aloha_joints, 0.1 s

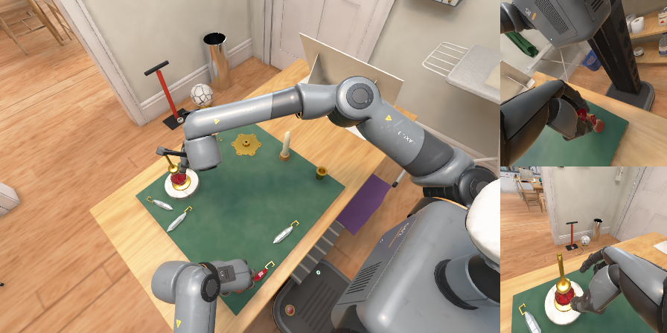R joints 110 23 -95 60 -102 69 -58, 681 108 161, 30 37 -88, 68 -73 -7, 33, tips 17 13 123, 27 80 125, 6 44 75, -13 40 67. L joints 1 77 7 138 122 -92 -67, 325 230 75, 0 0 -100, 49 87 0, 15, tips 17 -31 123, 25 -62 124, 6 -62 125, -13 -40 63. Torso joints 585. Camera 240 243 762, 39 -37 -84, -72 -70 -3
[0.011, 1.350, 0.126, 2.408, 2.134, -1.597, -1.176, 0.16, 0.017, -0.031, 0.123, 0.025, -0.062, 0.124, 0.006, -0.062, 0.125, -0.013, -0.040, 0.063, 1.925, 0.393, -1.665, 1.042, -1.773, 1.212, -1.012, 0.34, 0.017, 0.013, 0.123, 0.027, 0.080, 0.125, 0.006, 0.044, 0.075, -0.013, 0.040, 0.067, 0.585]

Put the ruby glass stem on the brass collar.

[0.011, 1.350, 0.127, 2.409, 2.134, -1.597, -1.176, 0.01, 0.018, -0.041, 0.120, 0.025, -0.057, 0.123, 0.006, -0.055, 0.122, -0.013, -0.040, 0.061, 1.925, 0.393, -1.665, 1.042, -1.773, 1.213, -1.011, 0.34, 0.017, 0.012, 0.123, 0.026, 0.080, 0.125, 0.006, 0.044, 0.074, -0.013, 0.040, 0.066, 0.585]
